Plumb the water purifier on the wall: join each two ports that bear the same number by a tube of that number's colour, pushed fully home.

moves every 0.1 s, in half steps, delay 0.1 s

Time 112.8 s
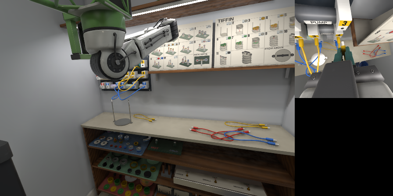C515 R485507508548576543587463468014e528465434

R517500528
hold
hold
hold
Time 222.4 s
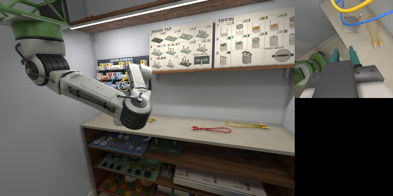C515 R470564462454580538568504574034e485542359

R565554490502480500500e504498511
R547536490500488500500e504496509
R525518495
hold
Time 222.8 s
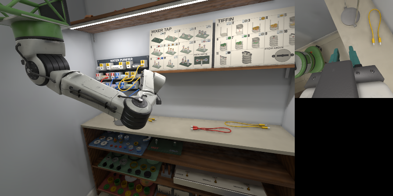C515 R483574461449579533558503582034e485543361

R502500500
hold
hold
B501496500
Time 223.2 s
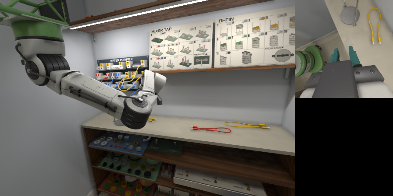C515 R484575461449580533558503581034e486543361

B503487500
B505476500
B507466500
B509458501
